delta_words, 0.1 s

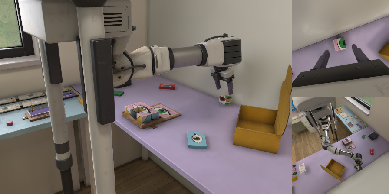R 398 435 1179, 29 94 18, 49 1 -87, 72. Base. Camera 521, 0 38 93, 100 -1 0

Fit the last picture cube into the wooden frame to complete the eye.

R down 5 away 2
